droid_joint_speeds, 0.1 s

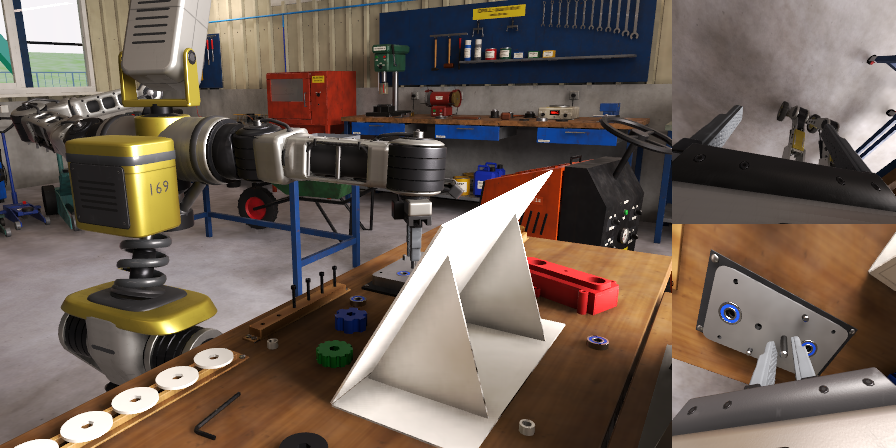R joints 97 97 -102 122 -93 86 -98, 302 -417 60, 0 0 -100, -84 -54 0, 22. L joints 123 79 -105 123 -75 102 -125, 330 329 186, 0 0 -100, 18 -98 0, 110. Torso joints 379. Base. Camera -753 -811 412, 85 47 -25, 48 -88 -2

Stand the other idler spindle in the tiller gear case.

[0.11, 0.01, 0.23, 0.02, 0.17, 0.29, 0.00, 0.80, 0.00, 0.00, 0.00, 0.00, 0.00, 0.00, 0.00, 0.00, 0.000, 0.000, 0.000, 0.00]
